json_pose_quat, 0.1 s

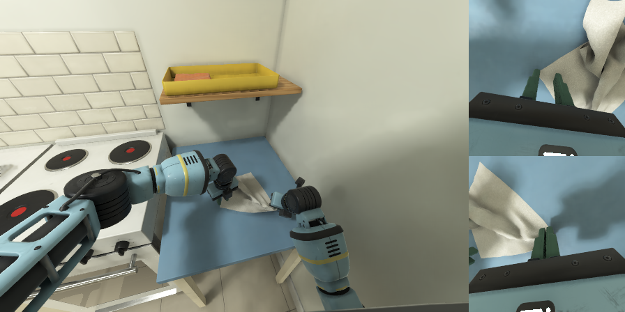R 500 -196 832, 45 8 -89, -27 -94 -22, 2. L 543 27 832, 8 6 -99, 50 -86 -1, 27. Base. Head -3 40. Camera 155 -4 1400, 76 -4 -64, -5 -100 0
{"right": {"position": [0.500, -0.196, 0.832], "rotation": [0.080, -0.958, 0.161, -0.222], "gripper": 0.002}, "left": {"position": [0.543, 0.027, 0.832], "rotation": [0.017, -0.964, -0.261, -0.048], "gripper": 0.027}, "base": [0.000, 0.000, 0.000], "head": [-0.048, 0.700]}

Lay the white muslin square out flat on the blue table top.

{"right": {"position": [0.500, -0.196, 0.833], "gripper": 0.000}, "left": {"position": [0.541, 0.026, 0.826]}}
